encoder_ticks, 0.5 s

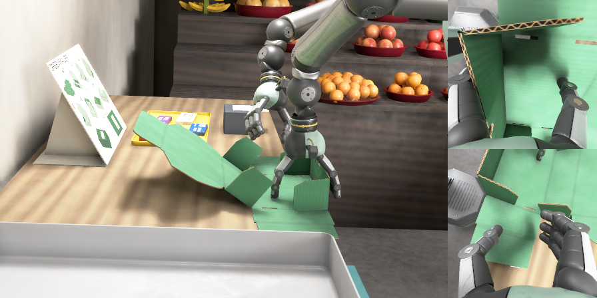R joints 82 57 -100 95 -48 23 107, 538 -194 871, 2 62 -79, 91 32 27, 65, tips 0 -45 145, 23 39 147, 0 38 146, -23 38 147. L joints 97 12 -125 96 -57 9 -8, 474 60 805, -9 0 -100, 100 1 -9, 124, tips 0 72 144, 23 -69 147, 0 -70 147, -23 -69 147. Torso joints 730. Base. Camera 712 1537 1309, -3 -96 -27, -100 2 4
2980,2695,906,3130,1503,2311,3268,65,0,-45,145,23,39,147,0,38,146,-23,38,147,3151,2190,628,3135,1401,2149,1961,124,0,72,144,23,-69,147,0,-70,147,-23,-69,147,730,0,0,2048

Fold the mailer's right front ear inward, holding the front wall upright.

2751,2701,1056,3036,1779,2470,3479,60,0,-40,145,23,38,147,0,38,146,-23,38,147,3144,2186,625,3120,1400,2166,1952,109,0,67,146,23,-68,147,0,-69,147,-23,-70,147,730,0,0,2048
